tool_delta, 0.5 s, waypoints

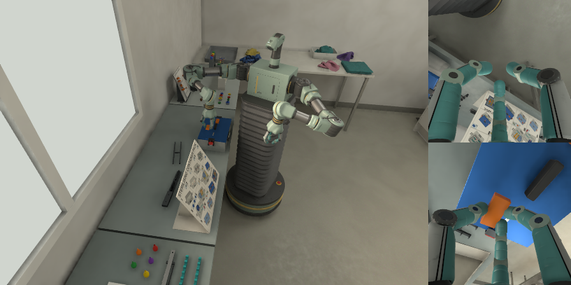R -18 988 1411, -1 100 0, 99 1 -17, 20, tips 0 -27 147, 11 8 148, -10 9 147. L 349 906 1157, -9 99 11, 85 13 -51, 24, tips 0 20 147, 18 -10 147, -18 -10 147. Base. Camera 1143, 1 63 78, 100 -2 0

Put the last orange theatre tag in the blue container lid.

R482562490499500502486t500513495i499491498m501493498 L500500500500500500499t500500500i500500500m500501500 B499500500
